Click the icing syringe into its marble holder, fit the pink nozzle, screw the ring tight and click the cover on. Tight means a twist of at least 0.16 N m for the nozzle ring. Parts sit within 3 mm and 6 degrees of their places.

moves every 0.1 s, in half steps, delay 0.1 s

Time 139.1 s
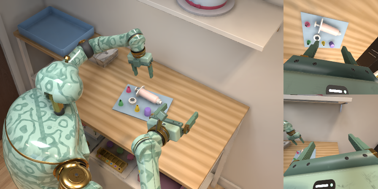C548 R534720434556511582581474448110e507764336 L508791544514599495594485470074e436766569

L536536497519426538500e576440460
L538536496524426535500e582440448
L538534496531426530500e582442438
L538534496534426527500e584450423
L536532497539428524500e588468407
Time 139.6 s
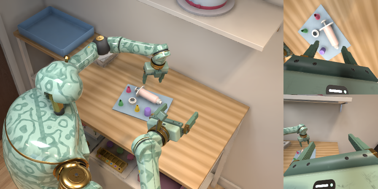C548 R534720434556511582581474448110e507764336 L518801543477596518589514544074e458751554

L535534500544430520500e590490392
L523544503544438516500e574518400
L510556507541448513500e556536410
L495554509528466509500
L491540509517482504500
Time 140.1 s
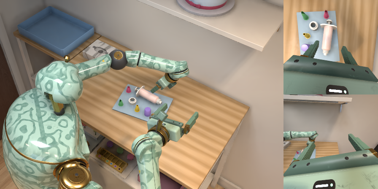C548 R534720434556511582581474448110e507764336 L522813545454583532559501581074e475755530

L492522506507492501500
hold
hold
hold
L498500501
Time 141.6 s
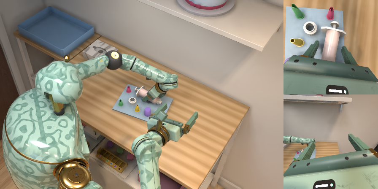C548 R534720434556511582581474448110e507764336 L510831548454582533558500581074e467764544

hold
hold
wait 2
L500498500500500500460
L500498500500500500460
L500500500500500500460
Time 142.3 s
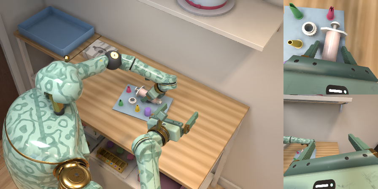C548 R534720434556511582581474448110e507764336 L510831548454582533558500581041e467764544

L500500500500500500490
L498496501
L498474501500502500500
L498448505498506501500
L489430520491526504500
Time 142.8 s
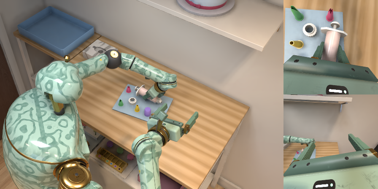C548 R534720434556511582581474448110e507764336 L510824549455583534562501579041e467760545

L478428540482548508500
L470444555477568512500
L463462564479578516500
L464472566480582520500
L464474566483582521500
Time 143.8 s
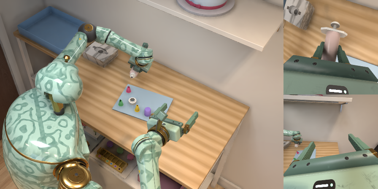C548 R534720434556511582581474448110e507764336 L493807581484584552581541458041e434740567

L463476564498584531500
L460478563503582531500
L458482562506582533500e410520524
L454486560509580535500e406542524
L451488559512580536500e401554519
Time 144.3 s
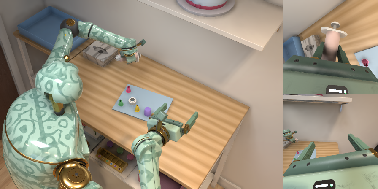C548 R534720434556511582581474448110e507764336 L482802598503580560509560420041e411743574

L449490558514580537500e403560512
L446492557517578538500e404562505
L443498554521576539500e403564493
L442498552524576540500
L441500550527576541500
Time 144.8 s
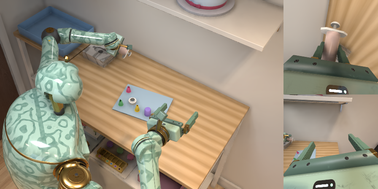C548 R534720434556511582581474448110e507764336 L469801611519574565444563445041e386759574

L441500550529572542500e414548473
L441502550534570542500e422538467
L439502551536570543500e425528463
L440500548536568543500e430526461
L440500548539564544500e439522461
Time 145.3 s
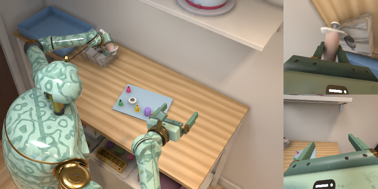C548 R534720434556511582581474448110e507764336 L454802625536564568409539511041e365770565

L443500545539558540500e449518464
L450498540538552536500
L461498530532540528500
L474498520523528518500
L487500510511514510500
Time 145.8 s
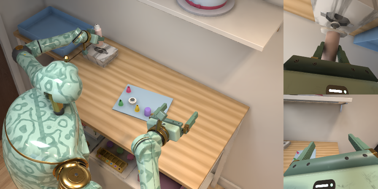C548 R534720434556511582581474448110e507764336 L443802634547555569417503555041e355771557

hold
L500498500
hold
hold
L507504497503500501500
L514510496503502501500
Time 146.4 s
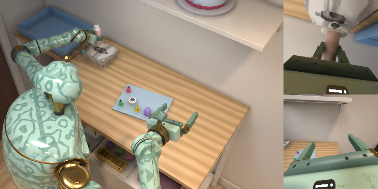C548 R534720434556511582581474448110e507764336 L443803634547555569418500557041e355771557

L515514495
L510520498
L505524498
L502526499e502512499
L500526500
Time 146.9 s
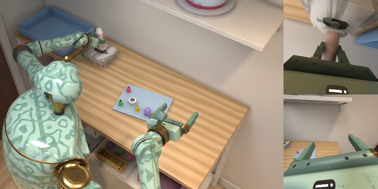C548 R534720434556511582581474448110e507764336 L445808634548555569418500557041e357772559

L497528499
L497526499
L498530501
L501524502
L502522499
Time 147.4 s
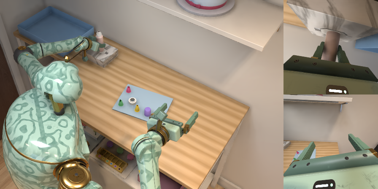C548 R534720434556511582581474448110e507764336 L445815634548555569418500557041e357773559

L503520503
L502524505
L502526505498500501500
hold
hold
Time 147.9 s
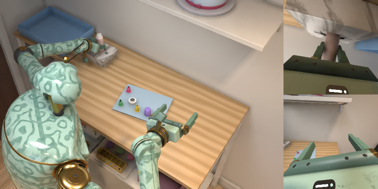C548 R534720433556510582581474448110e507764336 L445816634548553569418500557041e358774559

L501510502
L500498500e497502497
L500496500
hold
hold
hold
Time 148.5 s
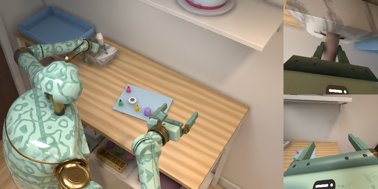C548 R534720434556511582581474448110e507764336 L445816634548554569418500557041e357774558

L502496499498500501523
hold
hold
hold
hold
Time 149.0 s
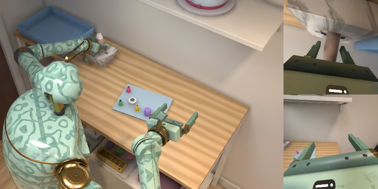C548 R534720434556511582581474448110e507764336 L445815634548555569418500557064e358774559

hold
L488486483
L475472463
L467460440494498496500
L471454425485494487500e454502455
L494460417466484473500e467512464
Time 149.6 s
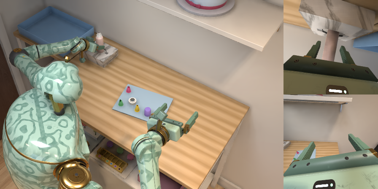C548 R534720434556511582581474448110e507764336 L440809625548556568417503556064e349774551

L519468415449476459500e487518481
L537478416439470455500e504518498
L543482420433466457500e516520511
L546488421432464460500e522522516
L547494423431462463500e526520519
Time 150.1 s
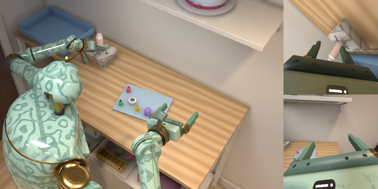C548 R534720434556511582581474448110e507764336 L446802604554567551417552521064e350779550

L549502424430460465500e529516522
L552510425428460471500e533516525
L552514425428458475500e535514526
L550518425429458479500e537510525
L550520425429456483500e537510525
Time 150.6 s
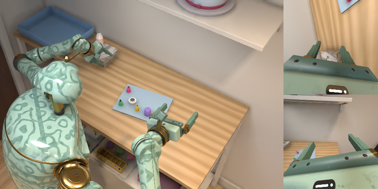C548 R534720434556511582581474448110e507764336 L459804584559576526439564453064e358782557

L550520425429454488500e536498528
L550520425429454492500e538478531
L550524430430454496500e532458534
L548536440438460499500e534452533
L543548455448466501500e535452530
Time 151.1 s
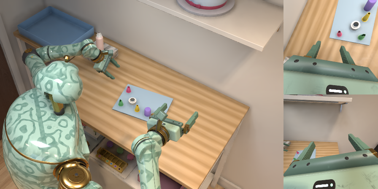C548 R534720434556511582581474448110e507764336 L472810565559580502473521406064e368776565

L534548472467478499500e529462522
L521538488482488499500e520468515
L509520496e512484508
hold
L500500500
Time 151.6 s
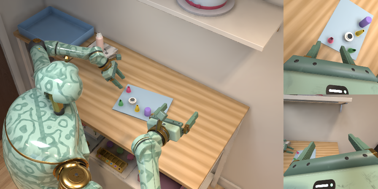C548 R534720434556511582581474448110e507764336 L478820560559580492487500401064e373769569

hold
L500502500500500500483
L510516498
L523530497
L531538495
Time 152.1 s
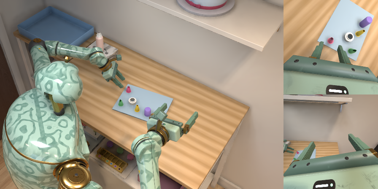C548 R534720434556511582581474448110e507764336 L480823559559580492487500401047e376767570

L531540497
L525536498
L521528497
L510516498
hold
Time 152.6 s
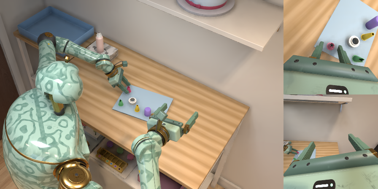C548 R534720434556511582581474448110e507764336 L487831559559580492487500401047e387762574

hold
hold
hold
hold
L500498500500500500472
hold
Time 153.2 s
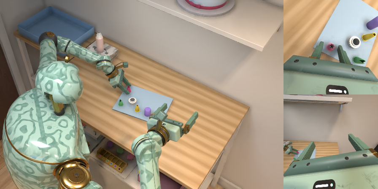C548 R534720434556511582581474448110e507764336 L487831559559580492487500401038e387762574

hold
hold
L500486500
L498462501
L490436511499492503500
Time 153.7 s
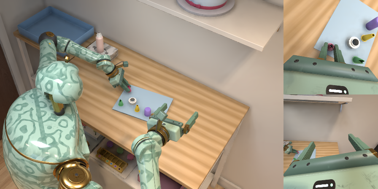C548 R534720434556511582581474448110e507764336 L487828559559580492487500401021e385762573

L478418529499480507500e466508491
L464416553496464511500e463506490
L453426571496450515500
L442434582496442515500
L440436588497440512500
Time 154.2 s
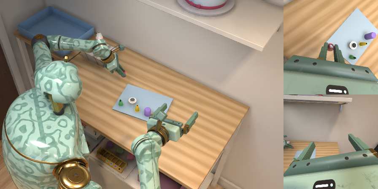C548 R534720434556511582581474448110e507764336 L477808573551585509521498402021e376764570

L438438588500438511500
L438436588502436510500
L438438588502436505500
L437442591505436502500
L435448594509434500500
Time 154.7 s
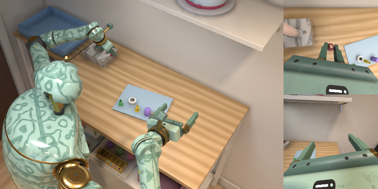C548 R534720434556511582581474448110e507764336 L461792596535587534570500428021e373764569

L431458596511434500500e500500500
L433470595512436497500e497504499
L436480592515442494500e495504498
L444488577515452494500e494502496
L458496558511464495500
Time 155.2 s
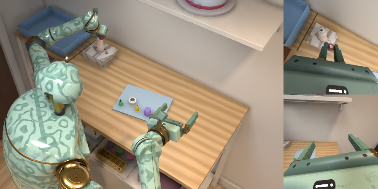C548 R534720434556511582581474448110e507764336 L445785619515582555596501473021e372765568

L474498535507478497500
hold
L497500503
hold
hold
L500498515
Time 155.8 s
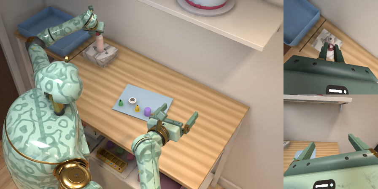C548 R534720434556511582581474448110e507764336 L442785624511580559598500482021e371765568

L502498530502498499500
L503502536
L502506534
L500510524
L499512513
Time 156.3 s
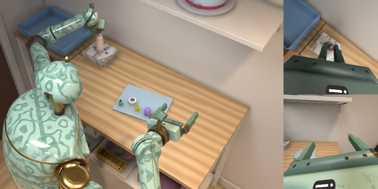C548 R534720434556511582581474448110e507764336 L443786631510580559599500483021e374763570

L500518504
L501520502
L498520501
L498518501
L499512498
